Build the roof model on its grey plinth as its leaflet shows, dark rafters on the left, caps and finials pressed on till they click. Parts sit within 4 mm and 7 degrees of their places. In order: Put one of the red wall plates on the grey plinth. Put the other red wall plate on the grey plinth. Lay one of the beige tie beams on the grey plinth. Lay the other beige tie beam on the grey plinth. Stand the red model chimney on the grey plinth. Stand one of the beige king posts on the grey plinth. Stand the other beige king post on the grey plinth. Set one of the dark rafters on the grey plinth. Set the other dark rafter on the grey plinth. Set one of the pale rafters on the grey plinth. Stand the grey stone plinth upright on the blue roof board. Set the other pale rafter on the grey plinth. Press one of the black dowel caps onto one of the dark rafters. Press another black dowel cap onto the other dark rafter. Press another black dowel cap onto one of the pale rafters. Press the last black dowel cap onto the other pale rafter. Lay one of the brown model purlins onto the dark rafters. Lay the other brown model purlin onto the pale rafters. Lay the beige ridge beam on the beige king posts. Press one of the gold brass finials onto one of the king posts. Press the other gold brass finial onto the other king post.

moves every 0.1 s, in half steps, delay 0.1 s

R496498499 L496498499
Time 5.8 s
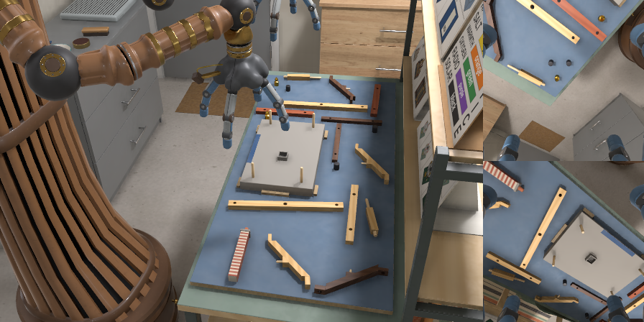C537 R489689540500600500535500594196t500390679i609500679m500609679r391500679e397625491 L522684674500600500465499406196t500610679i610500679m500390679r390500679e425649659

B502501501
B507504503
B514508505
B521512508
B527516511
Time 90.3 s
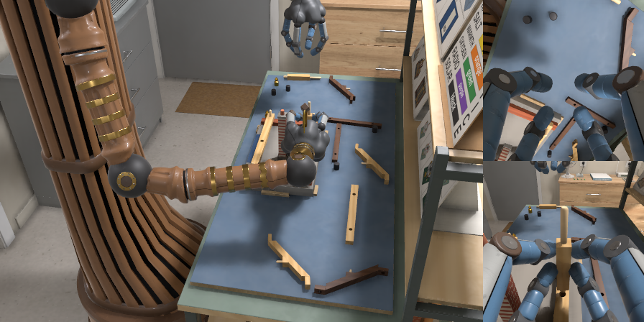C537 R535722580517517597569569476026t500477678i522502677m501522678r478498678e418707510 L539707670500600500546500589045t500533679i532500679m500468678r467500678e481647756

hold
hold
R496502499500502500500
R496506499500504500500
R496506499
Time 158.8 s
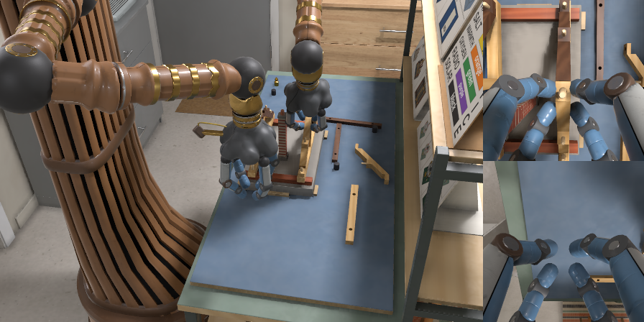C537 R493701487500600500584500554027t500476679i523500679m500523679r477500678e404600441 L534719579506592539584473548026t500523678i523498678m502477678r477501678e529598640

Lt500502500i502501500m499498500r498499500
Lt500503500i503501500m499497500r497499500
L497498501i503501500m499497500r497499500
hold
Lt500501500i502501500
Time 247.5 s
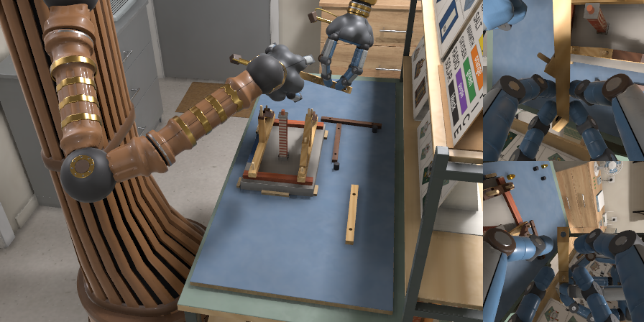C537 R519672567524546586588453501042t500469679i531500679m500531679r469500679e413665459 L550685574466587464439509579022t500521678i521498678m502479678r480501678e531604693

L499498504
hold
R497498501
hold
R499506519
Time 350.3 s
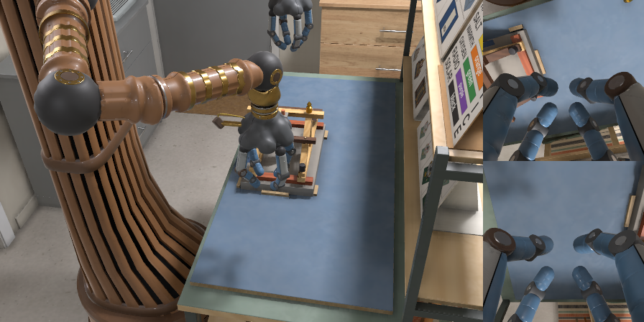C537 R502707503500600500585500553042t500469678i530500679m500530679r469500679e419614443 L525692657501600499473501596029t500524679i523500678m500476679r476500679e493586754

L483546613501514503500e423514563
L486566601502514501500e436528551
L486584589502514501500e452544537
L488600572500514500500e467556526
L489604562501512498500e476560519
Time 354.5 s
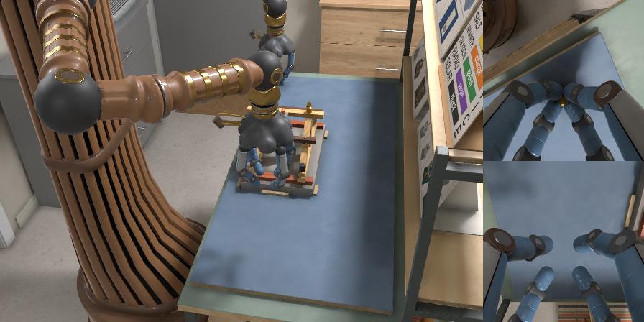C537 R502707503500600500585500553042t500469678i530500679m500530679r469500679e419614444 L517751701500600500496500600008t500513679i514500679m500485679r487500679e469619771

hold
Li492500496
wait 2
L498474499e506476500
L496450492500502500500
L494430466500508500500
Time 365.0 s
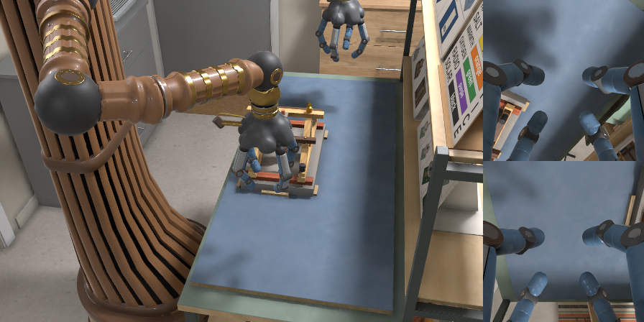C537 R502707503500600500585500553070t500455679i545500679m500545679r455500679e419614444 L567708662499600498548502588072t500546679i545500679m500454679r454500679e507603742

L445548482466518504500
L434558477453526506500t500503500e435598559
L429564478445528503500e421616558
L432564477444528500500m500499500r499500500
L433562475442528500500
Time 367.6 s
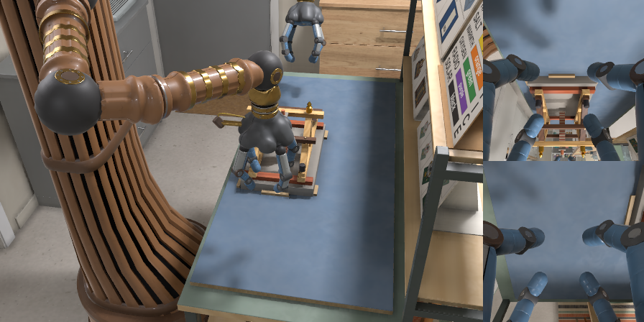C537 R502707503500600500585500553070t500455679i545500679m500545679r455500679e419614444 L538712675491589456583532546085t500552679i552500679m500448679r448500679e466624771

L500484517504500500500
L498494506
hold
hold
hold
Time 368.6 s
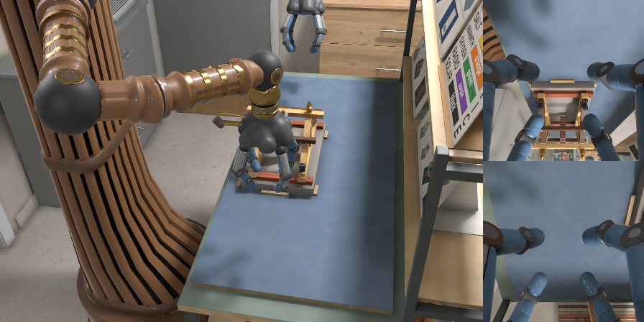C537 R502707504500600500585500553070t500455679i545500679m500545679r455500679e419614444 L538709678491590458583530547085t500552679i552500679m500448679r448500679e466622772

hold
hold
hold
hold
hold
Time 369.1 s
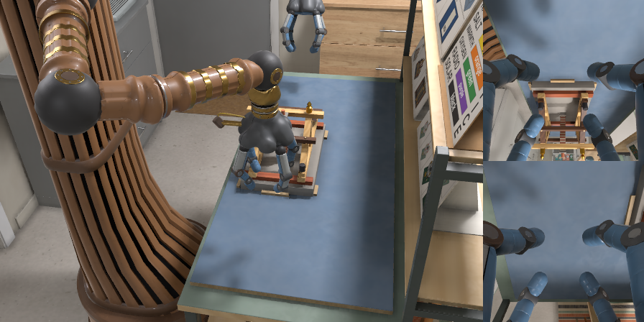C537 R502707504500600500585500553070t500455679i545500679m500545679r455500679e419614444 L538709678491590458583530547085t500552679i552500679m500448679r448500679e466622772

done
